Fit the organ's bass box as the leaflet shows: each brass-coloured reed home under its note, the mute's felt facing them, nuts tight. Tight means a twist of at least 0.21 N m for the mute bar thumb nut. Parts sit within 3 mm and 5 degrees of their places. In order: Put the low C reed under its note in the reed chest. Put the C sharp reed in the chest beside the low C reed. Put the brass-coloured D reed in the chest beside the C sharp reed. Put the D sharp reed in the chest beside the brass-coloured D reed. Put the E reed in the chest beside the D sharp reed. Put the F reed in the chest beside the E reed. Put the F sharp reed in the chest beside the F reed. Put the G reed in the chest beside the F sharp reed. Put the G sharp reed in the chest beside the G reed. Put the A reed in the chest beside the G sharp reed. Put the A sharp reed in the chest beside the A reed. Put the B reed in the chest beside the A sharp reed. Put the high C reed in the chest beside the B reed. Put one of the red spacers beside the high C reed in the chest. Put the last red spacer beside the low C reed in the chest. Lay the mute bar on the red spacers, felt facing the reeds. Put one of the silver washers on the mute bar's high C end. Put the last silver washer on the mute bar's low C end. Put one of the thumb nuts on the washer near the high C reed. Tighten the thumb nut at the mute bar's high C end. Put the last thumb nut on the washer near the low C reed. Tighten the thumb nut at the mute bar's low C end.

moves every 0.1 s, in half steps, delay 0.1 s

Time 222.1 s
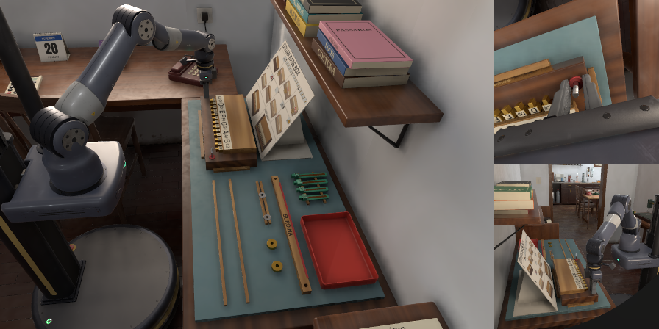C543 R462691557500600500485500599021e421596493

R499510498
R499506498
hold
R499502498
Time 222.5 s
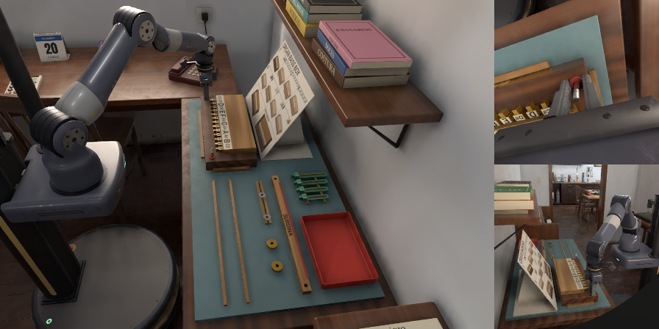C543 R462693557500600500485500599021e421597493

hold
R499498498
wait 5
R499498498500500500510
R499498498500500500508
hold
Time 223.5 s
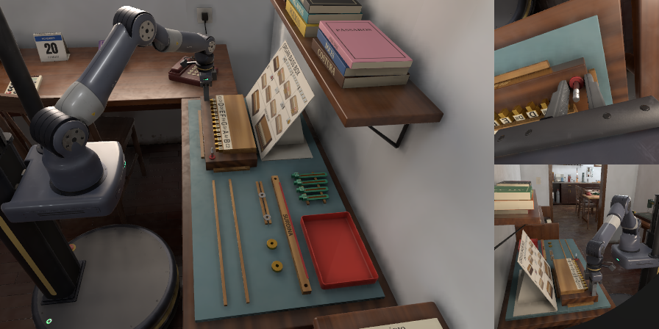C543 R462693557500600500485500599029e421597493

hold
R499496498
R499476498
R499452498
R504436485500498500500
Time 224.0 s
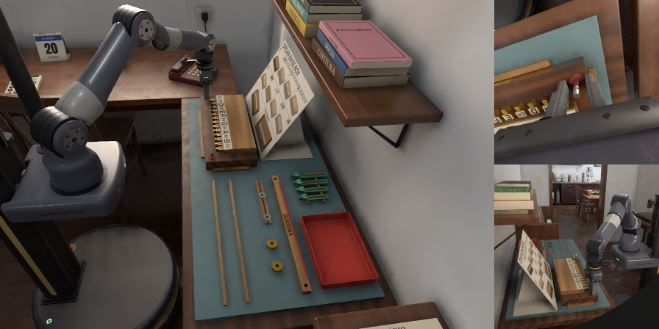C543 R462688557500600500485500599029e420594492

R512436468500494500505
R526456440500484500500
R538482416500476500500
R544496405500472500500
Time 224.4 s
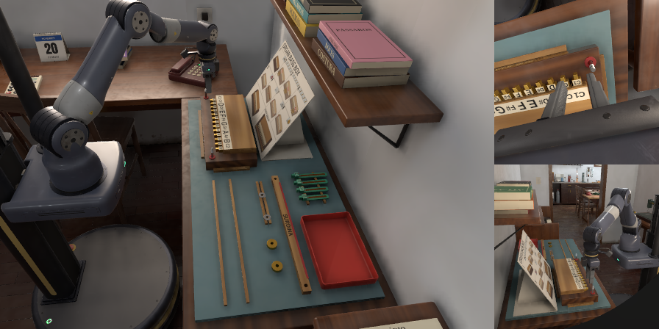C543 R468679545500600500474500597034e421586483

R546498399500472500500
R546498399500472500500
R545498402500472500500
R545498402498472501500
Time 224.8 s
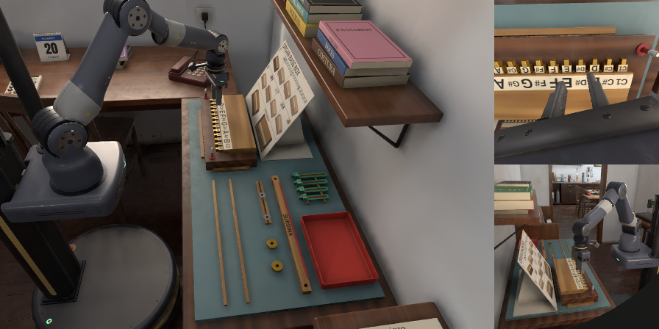C543 R478679523500600501453499589034e424579472

R544498400498472501500
R545498402500472500500
R546498401500472500500
R545498402500472500500
